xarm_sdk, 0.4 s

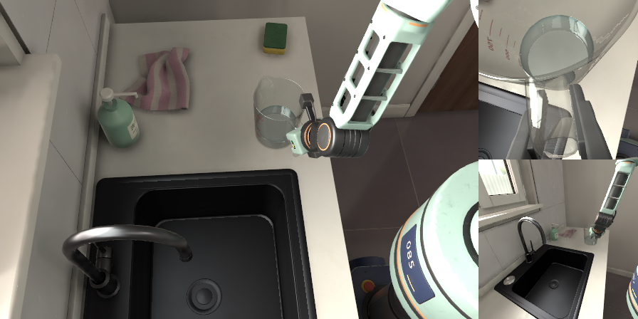R 383 -312 923, 26 -53 -80, -90 -44 0, 22. Camera 543 219 1809, -4 -47 -88, -100 6 1
arm.set_servo_cartesian([383.3, -312.5, 923.4, -179.8, -36.4, -64.1])
arm.set_gripper_position(231)

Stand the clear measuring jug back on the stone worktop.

arm.set_servo_cartesian([367.9, -333.5, 878.0, -180.1, -36.8, -69.3])
arm.set_gripper_position(0)
